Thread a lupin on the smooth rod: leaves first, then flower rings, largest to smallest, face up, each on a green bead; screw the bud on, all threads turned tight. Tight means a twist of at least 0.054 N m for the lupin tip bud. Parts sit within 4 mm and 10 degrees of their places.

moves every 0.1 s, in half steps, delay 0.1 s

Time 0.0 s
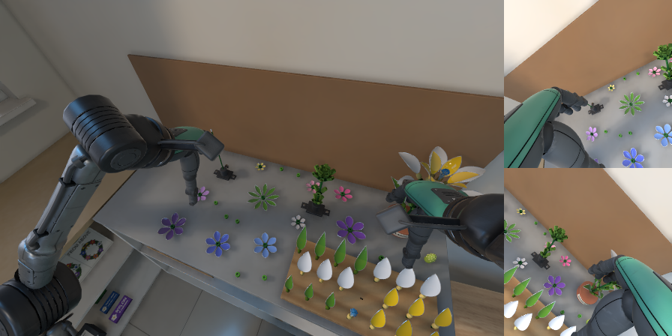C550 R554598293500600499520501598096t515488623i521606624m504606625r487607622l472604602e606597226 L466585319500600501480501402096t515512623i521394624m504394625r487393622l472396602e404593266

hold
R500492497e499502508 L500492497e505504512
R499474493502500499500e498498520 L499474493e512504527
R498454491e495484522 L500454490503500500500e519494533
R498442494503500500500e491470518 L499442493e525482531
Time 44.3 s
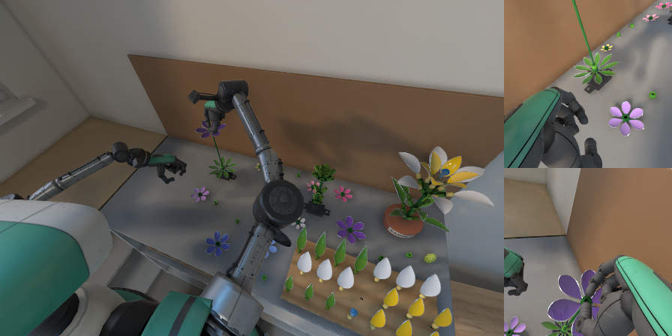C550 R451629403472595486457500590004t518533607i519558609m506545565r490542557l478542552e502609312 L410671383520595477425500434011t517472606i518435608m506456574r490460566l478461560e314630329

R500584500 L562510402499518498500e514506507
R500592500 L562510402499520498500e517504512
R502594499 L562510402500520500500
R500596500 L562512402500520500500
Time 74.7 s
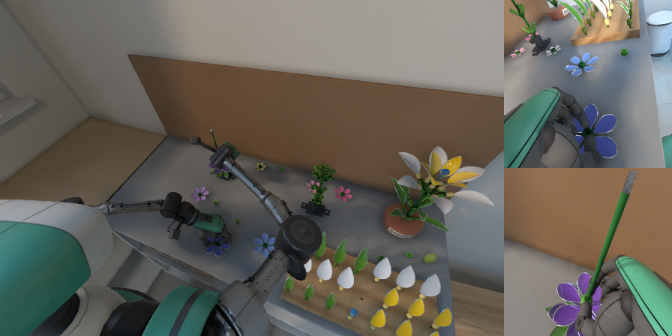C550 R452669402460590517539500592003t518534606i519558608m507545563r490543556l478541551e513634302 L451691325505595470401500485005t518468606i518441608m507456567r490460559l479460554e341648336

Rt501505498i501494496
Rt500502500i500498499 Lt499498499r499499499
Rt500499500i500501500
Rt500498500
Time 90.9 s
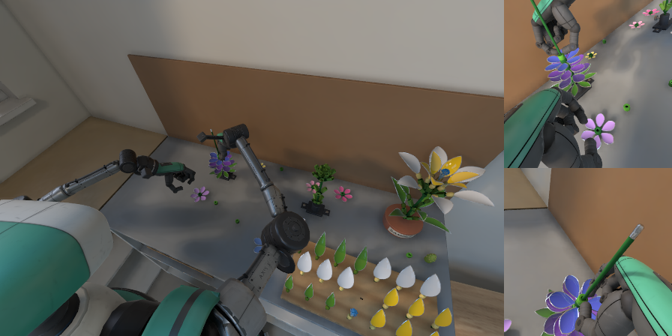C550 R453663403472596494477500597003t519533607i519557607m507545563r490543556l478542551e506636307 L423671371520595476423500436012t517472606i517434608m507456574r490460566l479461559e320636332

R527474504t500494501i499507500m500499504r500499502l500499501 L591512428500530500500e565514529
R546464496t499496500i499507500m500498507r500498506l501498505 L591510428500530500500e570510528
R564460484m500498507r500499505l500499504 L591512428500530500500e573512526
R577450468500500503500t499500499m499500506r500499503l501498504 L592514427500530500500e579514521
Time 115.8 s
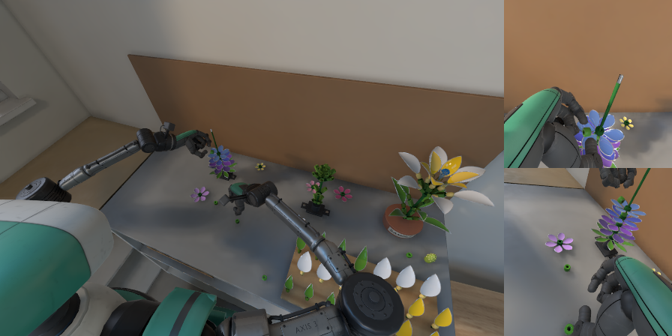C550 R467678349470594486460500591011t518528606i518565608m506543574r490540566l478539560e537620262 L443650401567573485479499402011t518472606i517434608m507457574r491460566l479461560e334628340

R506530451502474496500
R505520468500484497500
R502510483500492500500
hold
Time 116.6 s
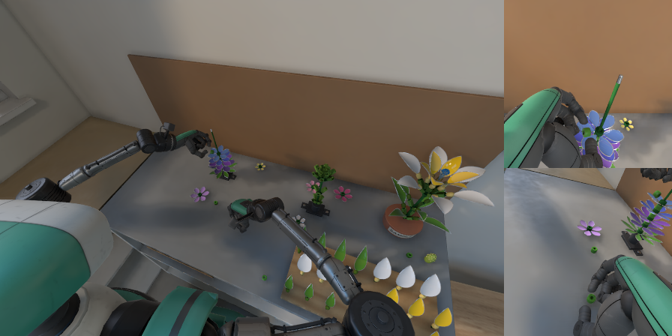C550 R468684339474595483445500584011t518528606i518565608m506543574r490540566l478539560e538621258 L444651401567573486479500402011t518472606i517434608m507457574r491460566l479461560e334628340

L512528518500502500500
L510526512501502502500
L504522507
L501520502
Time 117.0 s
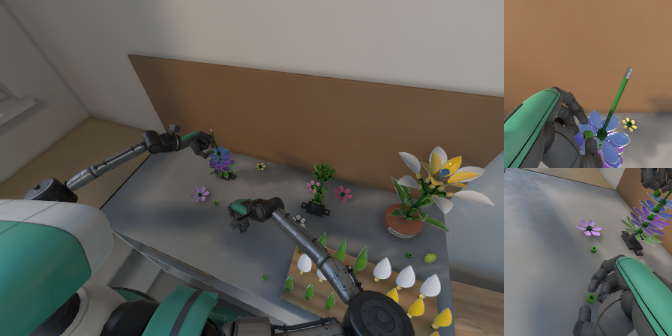C550 R468684339474595483445500584011t518528606i518565608m506543574r490540566l478539560e538621258 L446656404566574485478500402011t518472606i517434608m507457574r491460566l479461560e337630341

L499512498
hold
hold
Lt500497500i501503500
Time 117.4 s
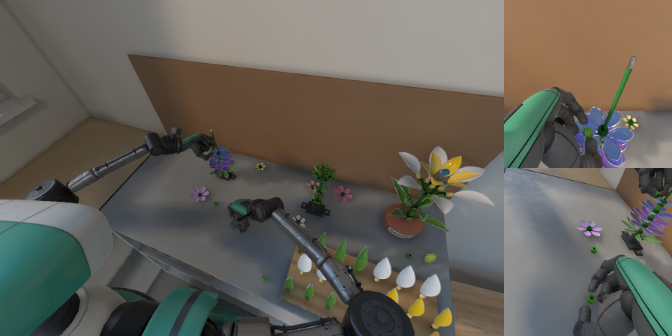C550 R468684339474595483445500584011t518528606i518565608m506543574r490540566l478539560e538621258 L445658404566574485478500402011t518472606i517434608m507457574r491460566l479461560e337631341

Lt500495500i501505500
Li501505500
Li500505500
Li500505500
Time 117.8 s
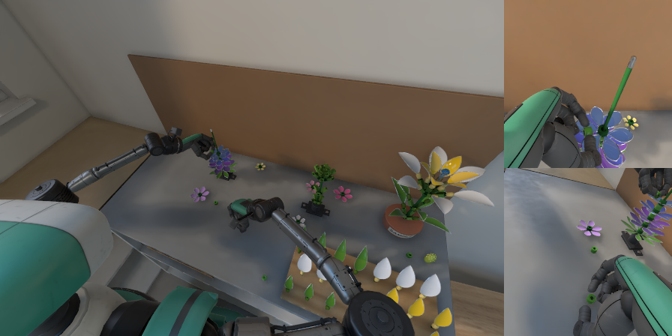C550 R468684339474595483445500584011t518528606i518565608m506543574r490540566l478539560e538621258 L445658404566574485478500402004t518467607i518440608m507457574r491460566l479461560e337631341

Lt499498500i500505500
Lt500501499i500501499
Lt500498498i501503498m500500498r499500499l500500498
Lt501495496i501505496m500500497r500500497
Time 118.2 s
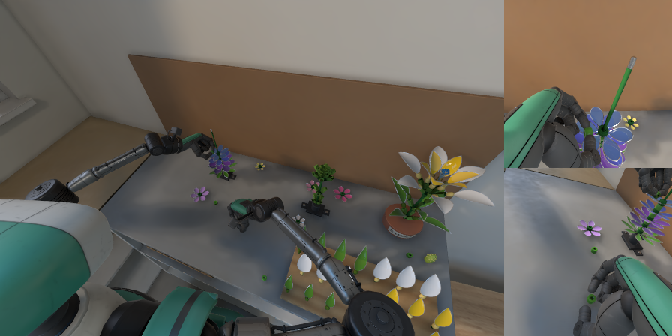C550 R468684339474595483445500584011t518528606i518565608m506543574r490540566l478539560e538621258 L445658404566574485478500402003t518468606i518442608m507457574r490460565l479461559e337631341

Lt501494497m500500497r500500497l501500497
Li501506497m500500497r500500497
Lt500497499i501504499m500500497r500500497l501500497
Lm500500497r500500497
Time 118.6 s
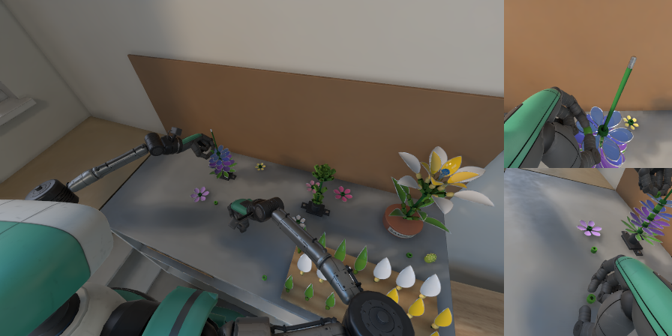C550 R468684339474595483445500584011t518528606i518565608m506543574r490540566l478539560e538621258 L445658404566574485478500402002t518467606i518442608m507457570r490460562l479461556e337631341

Lm500500497l500500498
Lm500500497r500499498l500499498
hold
hold
Lm500499499r499499499l500499499
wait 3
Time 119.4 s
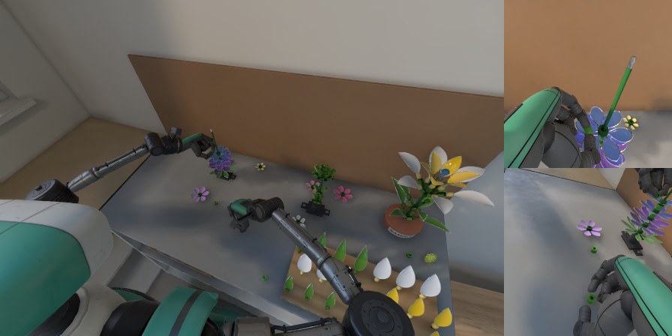C550 R468684339474595483445500584011t518528606i518565608m506543574r490540566l478539560e538621258 L445658404566574485478500402003t518467606i519442608m507456565r490459558l479459552e337631341

hold
hold
hold
hold
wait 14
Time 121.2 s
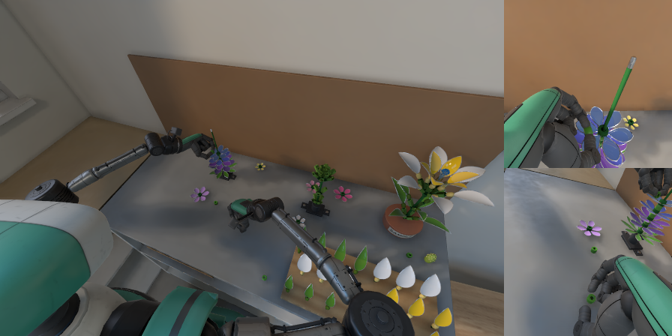C550 R468684339474595483445500584011t518528606i518565608m506543574r490540566l478539560e538621258 L445658404566574485478500402003t518467606i519442608m507456565r490459558l479459552e337631341

R497512513 L493484501
R496526524 L483472501501500504500e487478500
R494534528 L472472500503500516500
R495532525e492506535 L465488498505500525500
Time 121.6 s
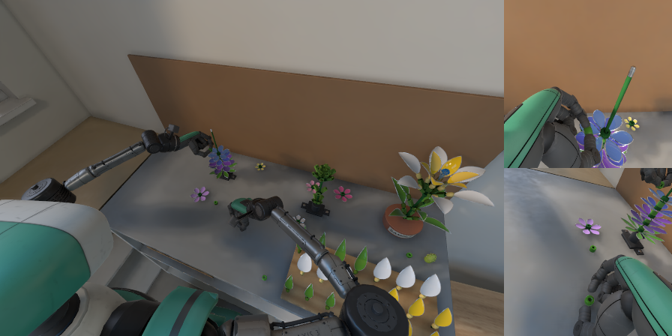C550 R467687342474595483445500584011t518528606i518565608m506543574r490540566l478539560e537622260 L443655404565575486478500402003t518467606i519442608m507456565r490459558l479459552e336629341

R496526517 L461500493507500531500
R499518508t499503500i500497500 L461508493507500533500
R500512500t499505500i500495500 L464514491508500535500
Rt500505500i501495500 L466518489506500536500
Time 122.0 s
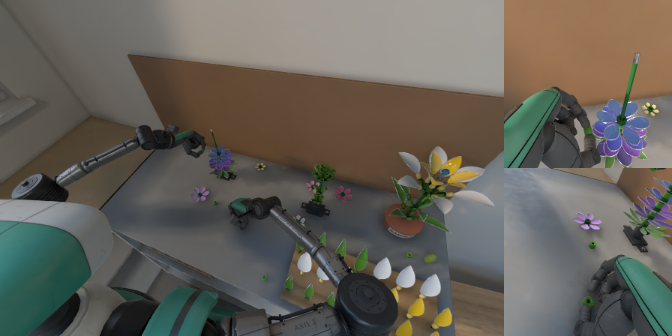C550 R467693345474595483445500584009t517530607i518564608m506543574r490540566l478539560e536623265 L435656404547587489479500402003t518467606i519442608m507456565r490459558l479459552e334624341

Ri500495500 L467522488508500538500
Ri500495500 L468524490508500538500
Rt500498499i500499499 L468524490508500535500
Rt500501498i501497497m500500499r500500498l500500499 L468524490508500535500e507480502
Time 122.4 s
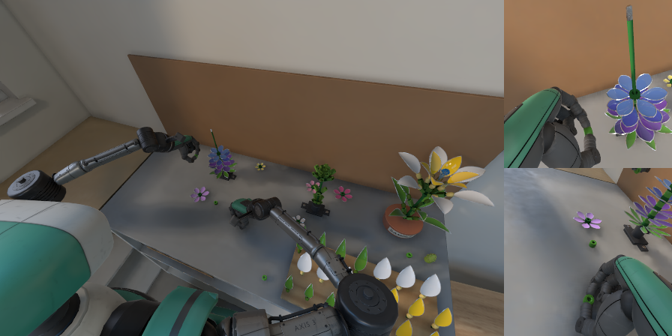C550 R467693345474595483445500584004t518532607i518559608m506543574r490540566l478539560e536623265 L426661401521598495479500402003t518467606i519442608m507456565r490459558l479459552e335620341

Rt500505496i501495496m500500497r500500497l501500497 L470524489508500535500
Rt501507497i501494497 L471524487506502536500
Rt501507497i501493497m500500497r500500497l501501497 L471526487506502536500
Ri501492497m500500497r500500497 L470524489506500536500
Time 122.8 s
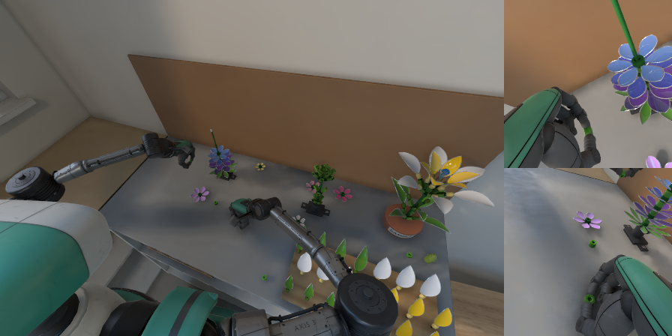C550 R467693345474595483445500584003t518534606i518559607m507543571r490540563l479540556e536623265 L419666399496600501479500402003t518467606i519442608m507456565r490459558l479459552e337617342

Rm500500497r500500497l500500498 L470526489509500536500
Rm500500497r500500497l500500498 L470526489509500536500
L470526489506500536500
Rm500500497r500501497l500501498 L470524489506500536500
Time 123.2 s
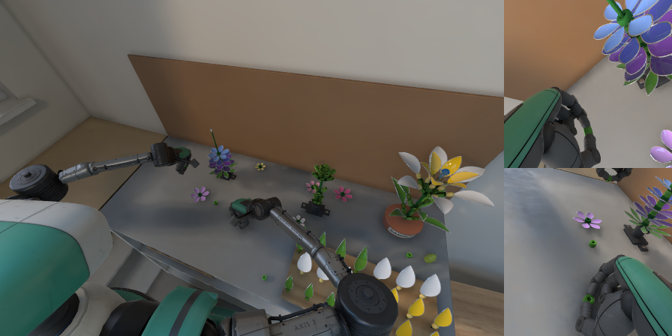C550 R467693345474595483445500584003t518534606i518558608m507543567r491540560l479540554e536623265 L413671398475597506479500402003t518467606i519442608m507456565r490459558l479459552e339616343

L470526489508500535500e519492505
L470528489508500535500
Rm500501498r499501499l500501498 L470530489506500536500
R500498500 L471532487506500536500
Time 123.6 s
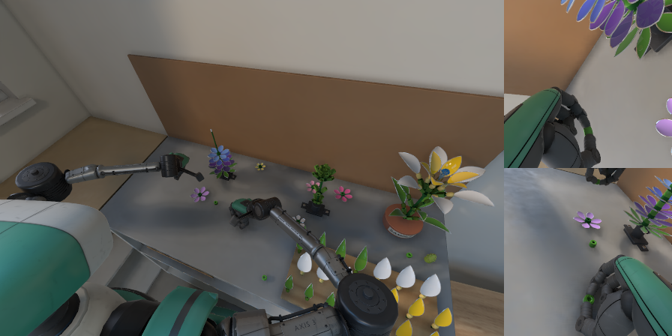C550 R467693345474595483445500584002t518534606i518558608m507543565r491541557l479541552e536623265 L406676396452587510479500402003t518467606i519442608m507456565r490459558l479459552e343615343

L469536487506500536500
Rt500506497m500501499r500501499 L470540489508500535500
L480544491506500526500
L488544495504500515500
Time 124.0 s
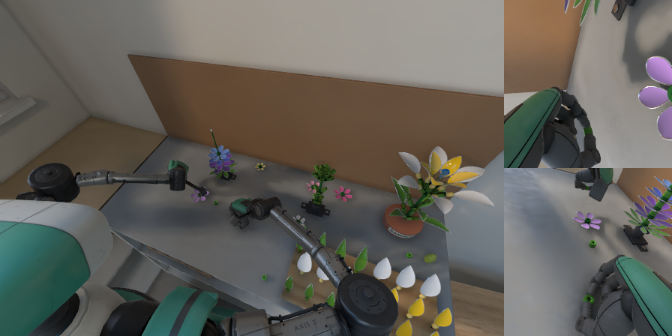C550 R467693345474595483445500584003t518534606i518558608m507545563r490542556l478542551e536623265 L399683393432572514479500402003t518467606i519442608m507456565r490459558l479459552e348618344

L495528497
hold
hold
hold
hold
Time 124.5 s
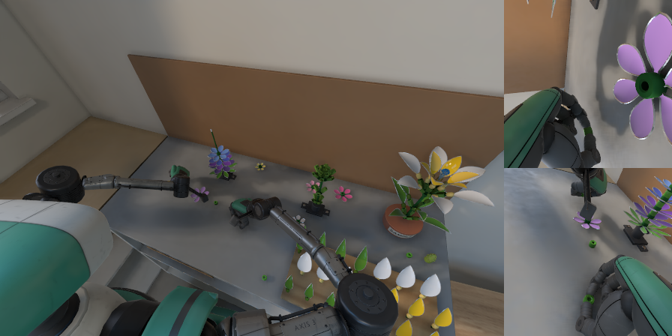C550 R467693345474595483445500584003t518534606i518558608m507545563r490542556l478542551e536623265 L398688393430569515479500402003t518467606i519442608m507456565r490459558l479459552e350621344

L500502500e507494502
L500508500
L500510500
L500510500
hold
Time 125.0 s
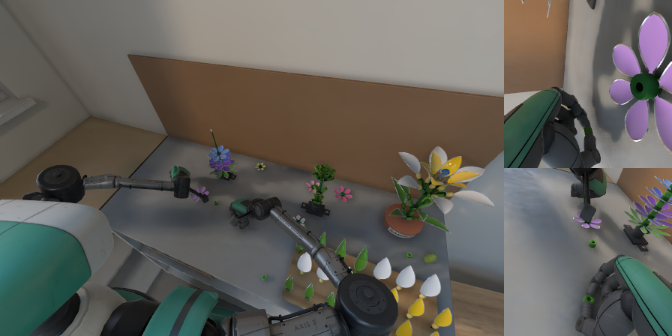C550 R467693345474595483445500584003t518534606i518558608m507545563r490542556l478542551e536623265 L398689393430570515479500402003t518467606i519442608m507456565r490459558l479459552e351620345

hold
hold
R498476504i502492495 Lt500498499r500499500
R495450512 Lt500499500i500501500
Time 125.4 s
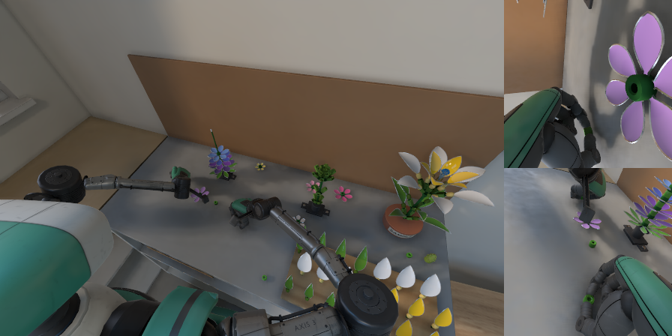C550 R467693345474595483445500584003t518534606i518558608m507545563r490542556l478542551e536623265 L398690393430570515479500402003t518467606i519442608m507456565r490459558l479459552e351621345

R490422532499502498500 Lt500501500i500499500r500501500
R485410548499504498500 L500496500t500502500i500498500r500501500
R481402559500504500500 L502482499499500498500t500502500i500498500
R480404563500504500500e483472552 L506468495496502493500t500503500i500497500
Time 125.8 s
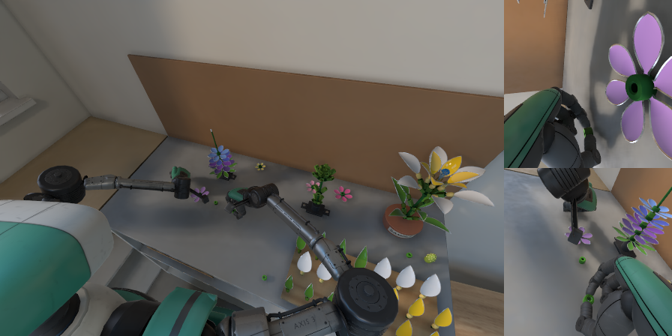C550 R465677352474595483447501585003t518534606i519558608m507545563r490542556l478542551e535620271 L398690393430570515479500402005t518468607i519441608m507456565r490459558l479459552e351620345

R478404565500504500500e479468559 L512466490497506484500t500505500i499494499m500501503r500500502l500501502
R476404566500506500500e474468560 L516474484495508475500t500503500m500500506r500500504l500501504
R476408566500506500500e471472560 L520484481493510472500t499501500m500500506l500501503
R478406567500506500500e467468558 L523486481490512469500m500500505r500500502
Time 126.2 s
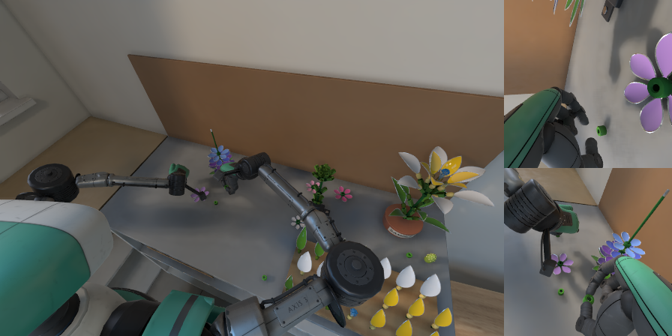C550 R460658366473595484450501586003t518534606i519558608m507545563r490542556l478542551e530613283 L401684391440578516475500403012t518472607i518435608m507456569r490459561l478460555e344617344

R479408566e461466560 L523494478489514468500r500500502l500500502
R478406567502506499500 L523492478489512468500m499500502r500500502
R477412570502506499500 L523496478489512468500r500500502
R477416576501506502500 L525496480489512468500m500500501r500500502l500500502
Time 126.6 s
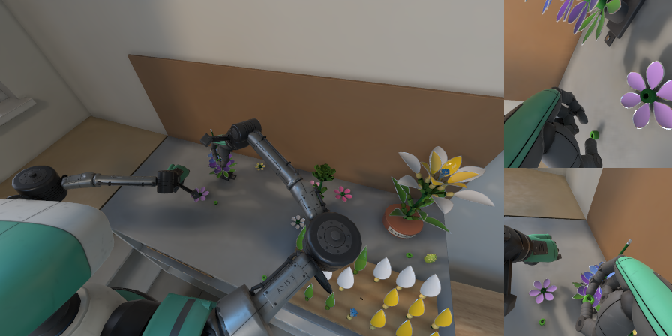C550 R456639380473595485453501588003t518534606i519558608m507545563r490542556l478542551e521606296 L407683386459590514466500406012t517472607i518434608m506456573r490459563l478460557e335618342

R479428585501506502500 L525496480487512469500r500500502
R479444587502506499500 L523498478486512470500l501500501
R484470575502504499500e428478551 L525498480485514469500e465504485
R489492556502504499500 L523498478485514469500l501501501
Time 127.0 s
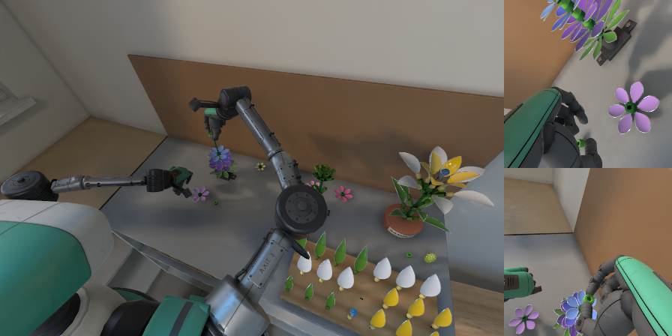C550 R452626397472595486456501590003t518534606i519558608m507545563r490542556l478542551e506601308 L413683382481598508458499409012t517472607i518434608m506456574r490459565l478460559e328620339

R496502529 L525496480485512469500
R499502511 L525498480483512470500
L525498480483512470500
L525498480483512470500
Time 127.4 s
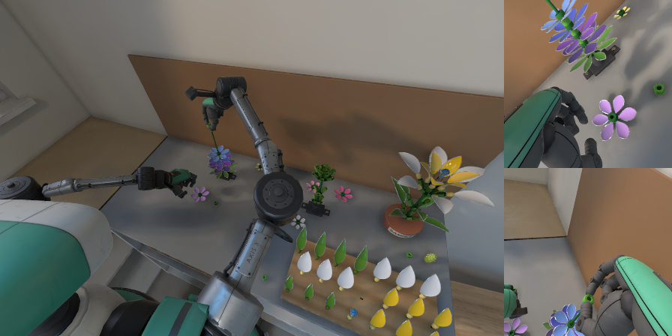C550 R451626402472595486457501590003t518534606i519558608m507545563r490542556l478542551e502601311 L419682377502600498449499414012t517472607i518434608m506456574r490459566l479461560e323622336

L525498480483512473500
L523498481483512473500
L519498485487510477500
L512500490490506485500
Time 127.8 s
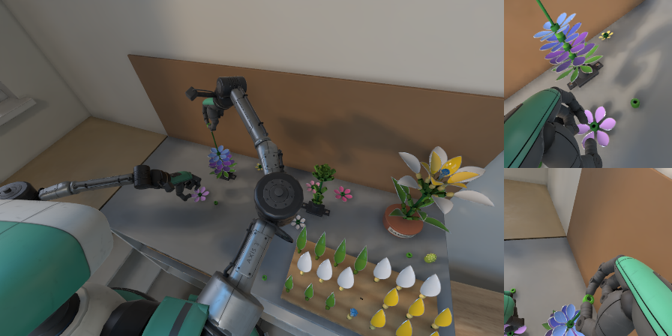C550 R451626403473595487457500590003t518534606i519558608m507545563r490542556l478542551e502601311 L424682373520597485442500418012t517472607i518434608m506456574r490459566l479461560e320625334

L506500495494504492500
hold
hold
hold
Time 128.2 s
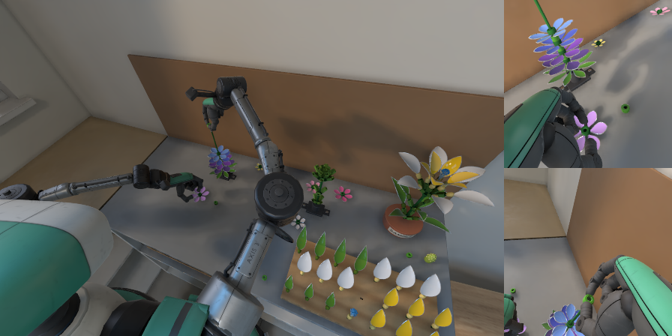C550 R451626403473595487457500590003t518534606i519558608m507545563r490542556l478542551e502601311 L426682372525595481440500420012t517472607i518434608m506456574r490459566l479461560e319626334

R502508499 L503512510e507498505
R502516499 L506524523e515502509
R502524499 L507532531
R500526500 L506532526
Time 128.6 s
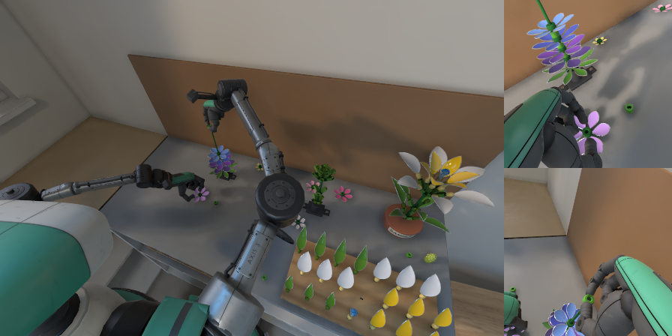C550 R451628402473595487457500590003t518534606i519558608m507545563r490542556l478542551e503602311 L426685375524595481440499420012t517472607i518434608m506456574r490459566l479461560e321626335

R500546500 L503528516
R500566500 L501520504t500497500i500503500
R500584500 L500510500t500495500i500505500
R500590500e513534494 L500504500
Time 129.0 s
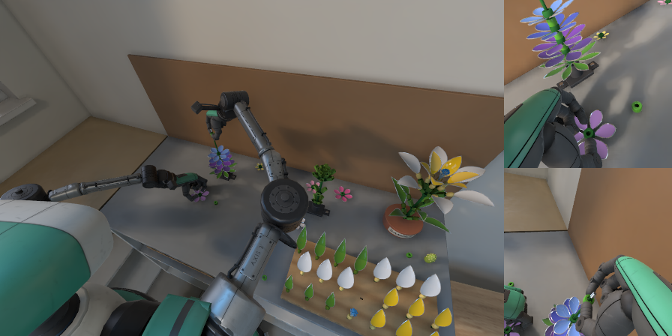C550 R451638402473595487457500590003t518534606i519558608m507545563r490542556l478542551e505606310 L427691378524595481440499420009t517471607i518436608m506456574r490459566l479461560e324628336

R499588498e510532497 Lt500497500i500505500
R499576498e507530496 Li500505500
R499556498e504526499 Lt500498500i500505500
R498532501e502514499 Lt500501499i500501499
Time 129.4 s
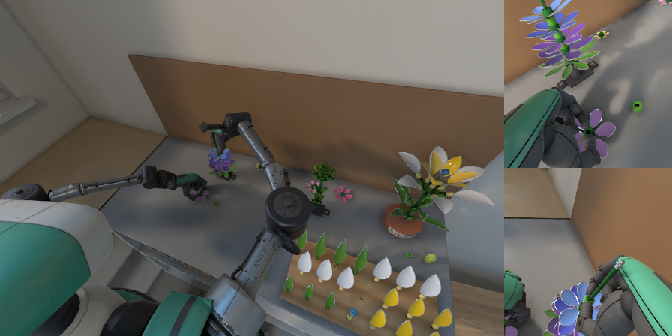C550 R451656402473595486457501590003t518534606i519558608m507545563r490542556l478542551e507614309 L427691378524595481440500420004t517467607i518441608m507456574r490459566l479461560e324628336

R500516500 Lt501498498i501503498m500500498r500500499l500500498
Lm500500497r500500497l500500497
Lt500496498i500504498m500500497
Lt500496498i501505498m500500497r500500497l500499498
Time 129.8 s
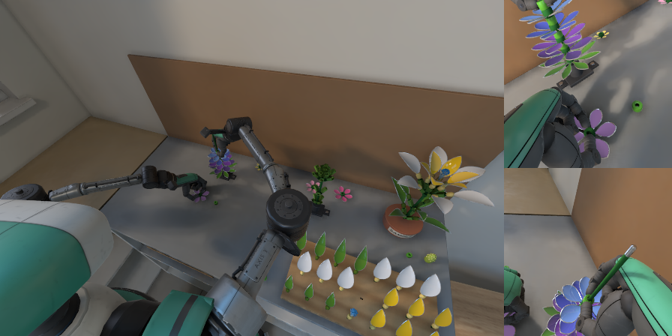C550 R451659402473595487457500590003t518534606i519558608m507545563r490542556l478542551e508615309 L427691378524595481440499420003t518467606i518441608m507456571r490460563l479461557e324628336

Lt500495498m500500497r500500497l501499498
Lt500497499i501504499m500500497l501499498
Li500504498m500500497r500500497l500499498
Rt500503499i500496498 L500488500m500500497r500499498l500500498
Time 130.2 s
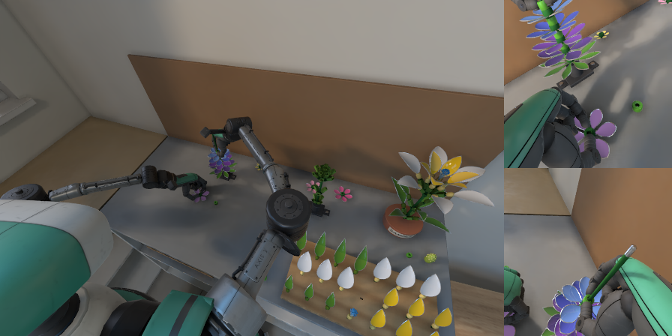C550 R451658402473595487457500590003t518534606i519558608m507545563r490542556l478542551e508615309 L427691378524595481440499420003t518467607i519442608m507456568r490460561l479460555e323628336

Rt500499500i500499500 L501468502m500499498l500499498
Ri500501500 L506438508502498499500r500499499
Rt500498500i500502500 L511414514
R504492502t500498500i500503500 L515400519500498500500e510456510
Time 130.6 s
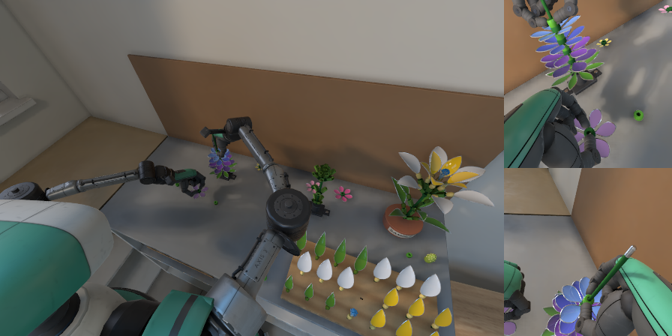C550 R451658402473595487457500590006t518532606i519560608m507545563r490542556l478542551e508615309 L428680379525595482441500419004t518467607i518442608m507455565r490458559l479459553e323625336

R516480507t500497500i500503500 L516394523500498500500e515452511
R532470507t500496500i500505500m500499504r500500503l500499503 L518392522500496500500
R550470501t500498500i499504500m500498507r500499504 L518394522
R566468482500502500500m500498507r500497504l501498506 L519394523498496501500
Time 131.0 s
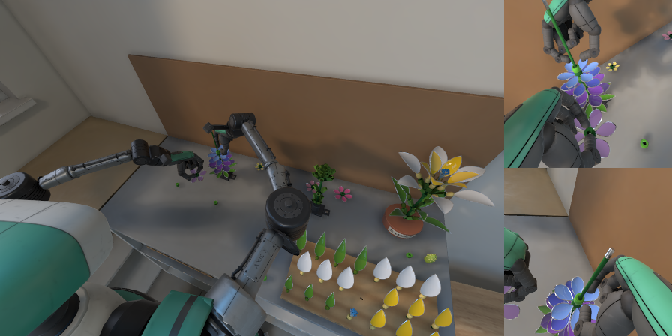C550 R455655403473595487457501590011t518528606i519564608m507544565r490542558l478541552e507614309 L431662383525595482443500418004t518467607i518442608m507455565r490458558l479459553e326618338

R578464459m500500506r500499505 L522394523e533456512
R581460441500502500500m500500505r500499505l500500503 L525394524500496500500e537454511
R582460433500502503500r500500504l500500502 L523394525e542452510
R579462430498504501500l500500502 L527402530
